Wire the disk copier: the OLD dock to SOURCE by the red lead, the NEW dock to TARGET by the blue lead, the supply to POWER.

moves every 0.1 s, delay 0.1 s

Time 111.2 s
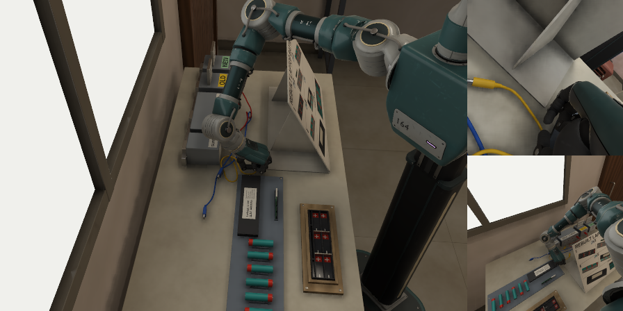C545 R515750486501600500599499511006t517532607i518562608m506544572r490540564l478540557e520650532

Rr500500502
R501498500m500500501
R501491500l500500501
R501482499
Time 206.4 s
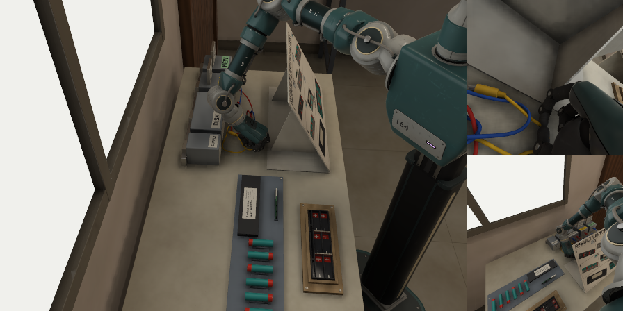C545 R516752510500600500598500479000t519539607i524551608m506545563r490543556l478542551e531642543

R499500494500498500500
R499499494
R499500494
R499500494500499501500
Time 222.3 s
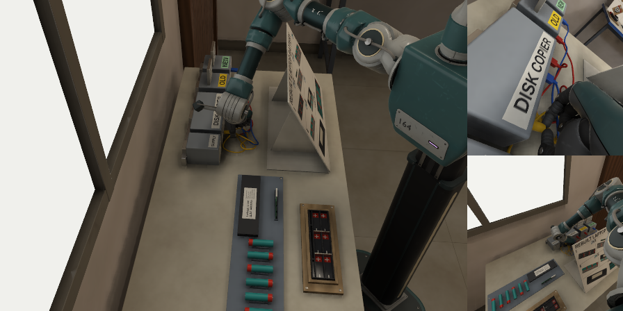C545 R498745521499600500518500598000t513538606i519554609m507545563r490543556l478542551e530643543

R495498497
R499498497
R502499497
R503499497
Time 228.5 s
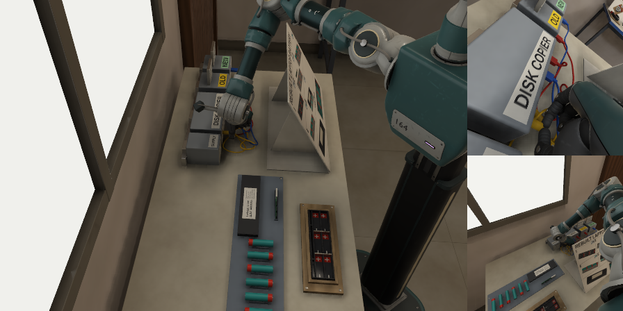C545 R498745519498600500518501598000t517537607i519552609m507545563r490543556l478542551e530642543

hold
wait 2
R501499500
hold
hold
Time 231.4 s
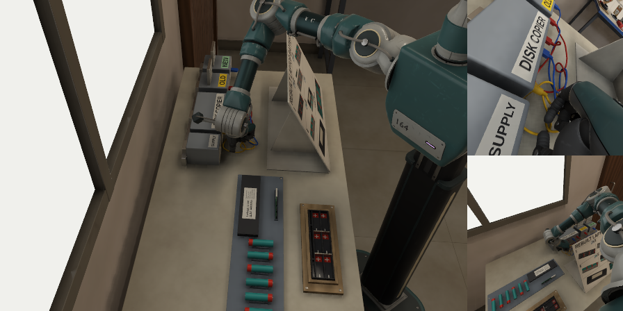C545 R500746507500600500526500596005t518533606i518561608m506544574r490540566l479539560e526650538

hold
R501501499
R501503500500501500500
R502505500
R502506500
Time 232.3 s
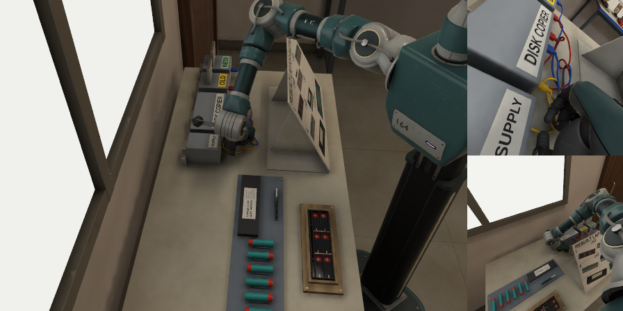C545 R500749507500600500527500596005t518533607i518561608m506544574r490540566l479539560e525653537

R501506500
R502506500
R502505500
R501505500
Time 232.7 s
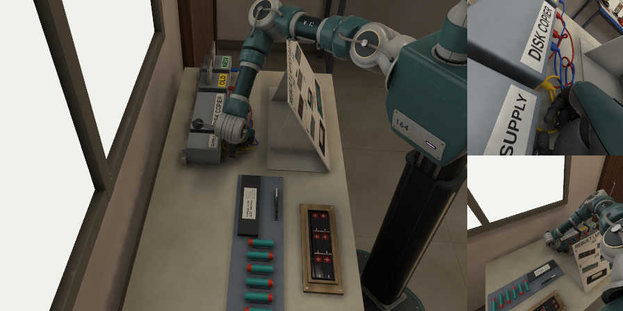C545 R500752507500600500527500596005t518533607i518561608m506544574r490540566l479539560e525654537

R501504500
R501504500
R502504499
R502504499
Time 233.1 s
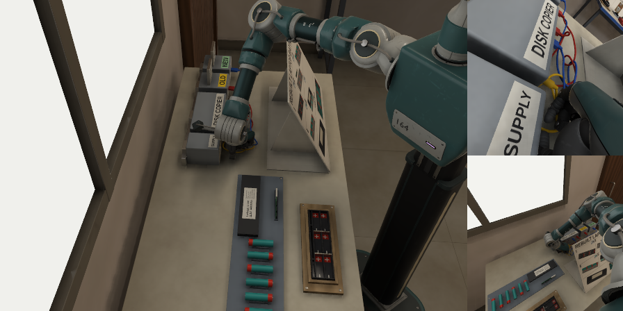C545 R500754507500600500527500596005t518533607i518561608m506544574r490540566l479539560e525655536

R501503500
R501499500
hold
hold
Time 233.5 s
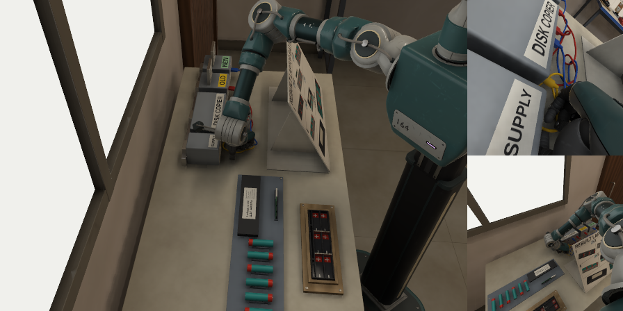C545 R500754507500600500527500596005t518533607i518561608m506544575r490540566l479539560e525655536

hold
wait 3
R501500500t500503500i500497500
Rt500505500i501495500
hold
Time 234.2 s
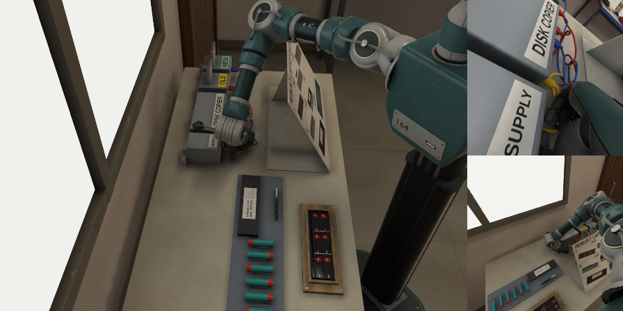C545 R500754507500600500527500596001t518535607i518559608m506544574r490540566l479539560e525655536

Ri501495500
Ri500495500
Rt500501500i500495500
R501501499t500502500i501495500
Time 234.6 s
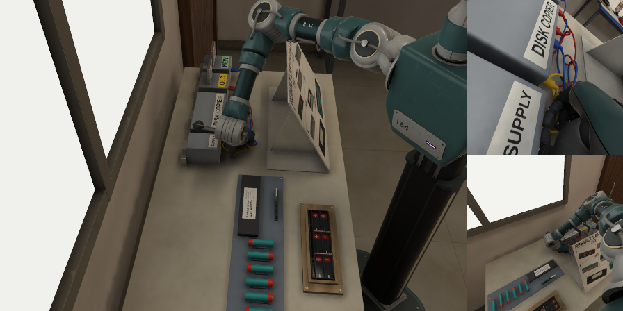C545 R500754507500600500527500596000t518538607i519554608m506544574r490540566l479539560e525655536

Rt500504500i501495499
Rt500505500i501495499
Ri500499499
Rt500503498i500497498m500500499
Rt500505496i501494496m500500497r500500498l500500498
Rt501508495i502491495r500500497l501500497
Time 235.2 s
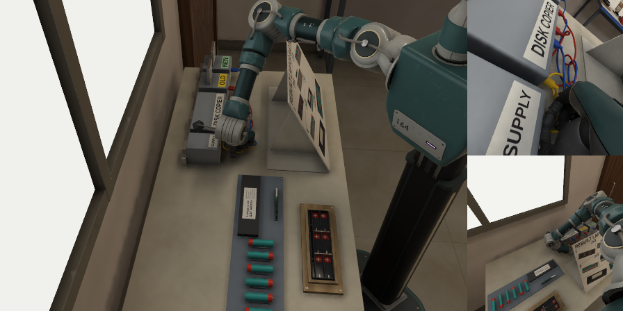C545 R500754507500600500527500596000t518540607i519553608m506544573r490540566l478539559e525655536

Rm500500497r500500497
R500500499m500500497r500500497l501501497
R498498500m500500497r500500497
R497496499m500500497r500500497l500500498
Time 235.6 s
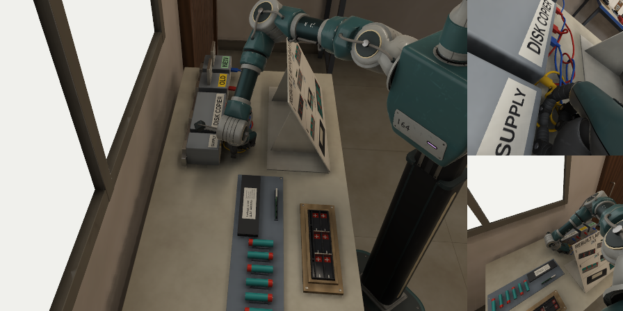C545 R502753507500600500528500596000t521539607i524552608m506544569r490540562l479540555e525655536

R496494497m500500497r500500497l500500498
R496494494m500500497l500500498
R496494488m500500497r500501497l500501498
R496495483m500500497l500501498
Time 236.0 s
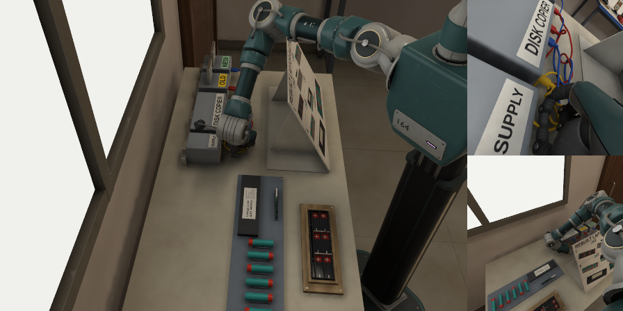C545 R501752505500600500529500596000t521539607i524552609m506544565r490540558l479540553e525655536

R497496478m500501498
R498496476m500501498r500501499l500501499
R501497477l500501499
R502497480r500501499
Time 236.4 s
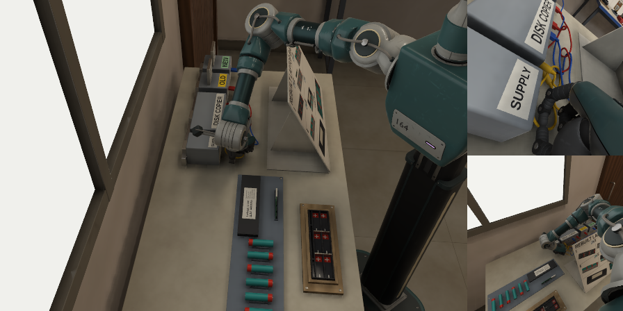C545 R500751496500600500528500596000t521539607i524551608m506545563r490542557l478542551e522659532

R502498484r499501499
R502498489r499501499
R501499493
hold
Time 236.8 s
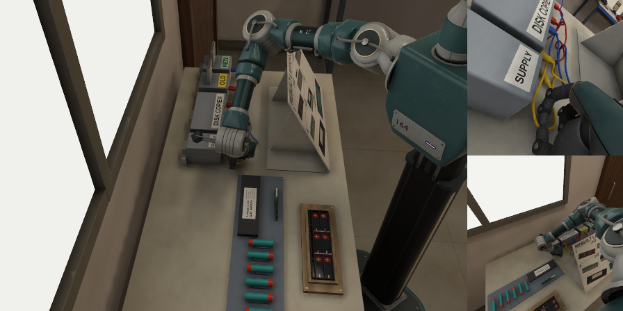C545 R501750491500600500527500596000t521539607i524551608m506545563r490542556l478542551e521661530

R501499500
hold
hold
hold
R500499495
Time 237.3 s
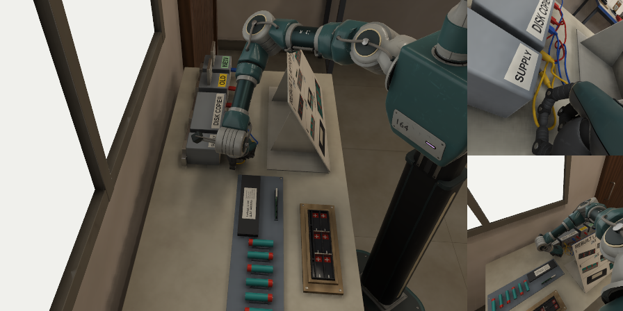C545 R501750491500600500527500596000t521539607i524551608m506545563r490543556l478542551e521662530

R498499491
R497499489
R498499489
R498499489
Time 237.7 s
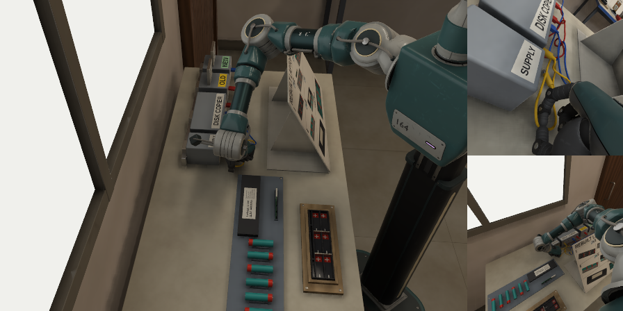C545 R500750487500600500527500596000t521539607i524551609m506545563r490543556l478542551e520664528

R499499489
R500499489500501500500
R503499489500502500500
R504499488500503500500
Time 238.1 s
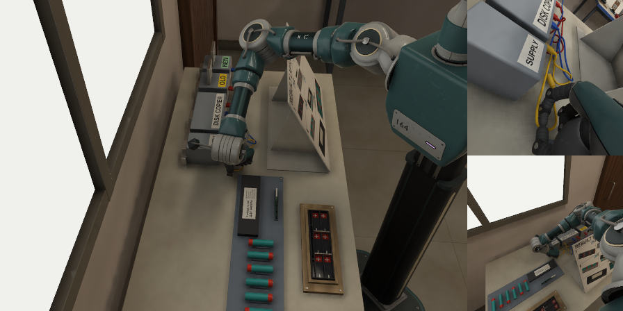C545 R499750484500600500528500596000t521539607i524551609m506545563r490543556l478542551e519666526

R505499488500503500500
R504499488500503501500
R504499489500504501500
R502500493500506500500
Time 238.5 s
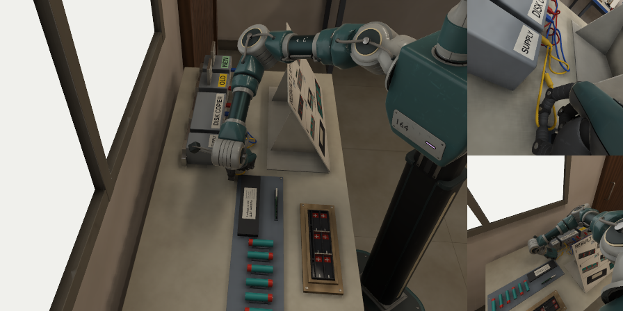C545 R501749479500600500534500594000t521539607i524551609m506545563r490543556l478542551e518669522

R500500498500509500500
R499500501500510500500
R499500502500510500500
R499500502501510500500
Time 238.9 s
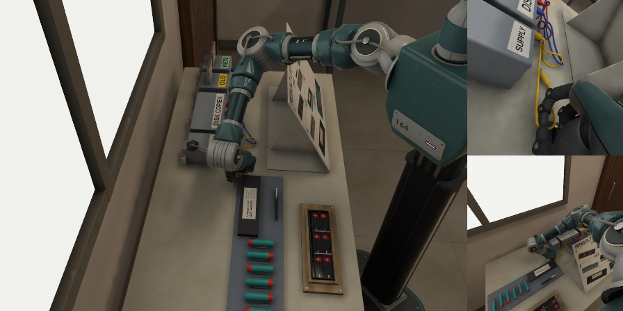C545 R500750478500600500546500589000t521539607i524551609m506545563r490543556l478542551e518669522

R499500502501510500500
R499500501500510500500
R499500502500510500500
R499500502500510500500
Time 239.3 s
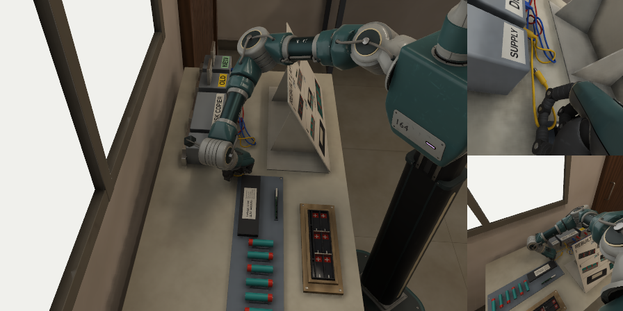C545 R499750479500600500558500581000t521539607i524551609m506545563r490543556l478542551e518669522

R499500502500510500500
R499500501500510500500
R499500502500510500500
R499500502500510501500
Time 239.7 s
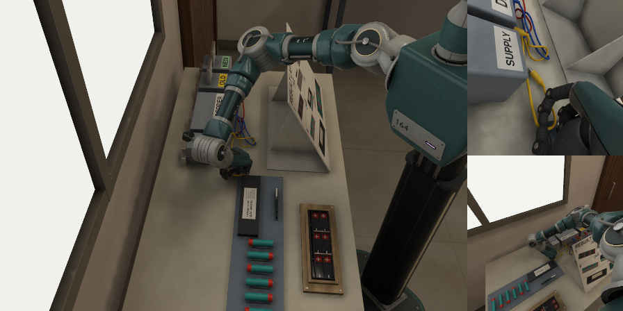C545 R498750480500600500568500573000t521539607i524551609m506545563r490543556l478542551e518669522

R499500502500509501500
R499499501500506500500
hold
hold
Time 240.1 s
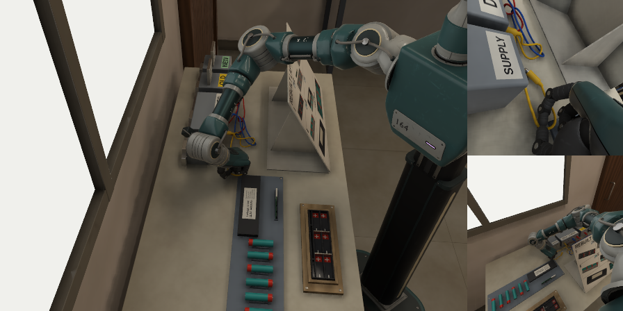C545 R498750480500600500575500566000t521539607i524551609m506545563r490543556l478542551e518669523

hold
R502502500t498507495i496494495m500500501r500500501l500499501
Rt497505497i495498498m500499505r500500503l501498502
R502494502t498496499i496506499m500498508r500498508l501499504
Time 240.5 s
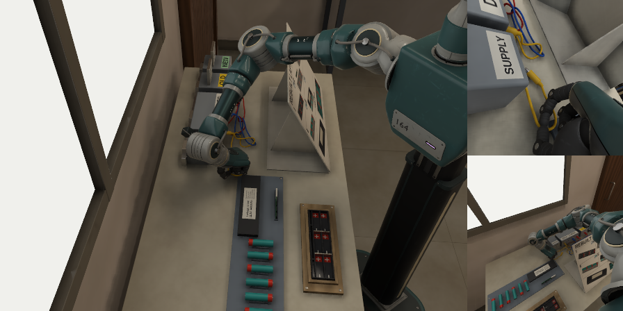C545 R498751481500600500575500566000t519539607i521552608m506545563r490542556l478542551e518669523

R504484506500501500500t499491500i498512500m500500506r500499506l501499505
R510485515500503501500t500489500i498513499m500500504r500499503
R517492523500506500500t500493500i499507500m500500502r500500502
R520498527500507500500t500498500m500500504r500500502l500500502
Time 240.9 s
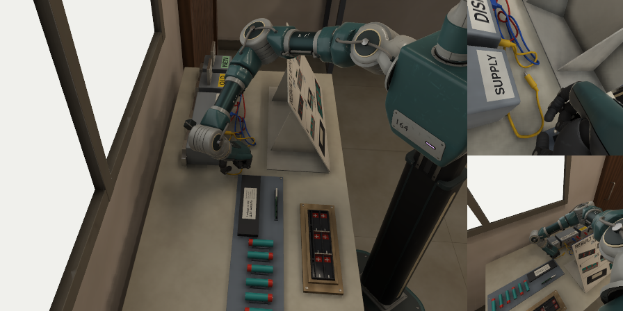C545 R500746485500600500577500564009t518530607i518564607m506544571r490541563l479540556e519665526

R520501527500507500500i500499500
R517502522500506500500i500499500r500500502l500500502
R513501516500505500500
R508500508r500499501
